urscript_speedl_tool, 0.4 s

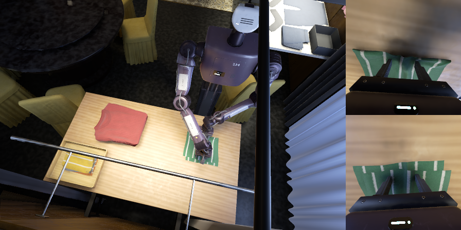R 267 1450 392, -1 100 -6, -99 0 17, 64. L 292 1449 543, -3 98 -17, 99 0 -17, 63. Base. Camera 2265, 4 89 45, 100 -4 0

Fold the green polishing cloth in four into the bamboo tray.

speedl(in_tool([-0.006, 0.001, -0.001, 0.00, -0.01, 0.01]), a=5) # right
rq_move(156) # right
speedl(in_tool([0.005, 0.001, -0.001, 0.00, -0.01, 0.00]), a=5) # left
rq_move(154) # left
set_base([0.000, 0.000, 0.000])
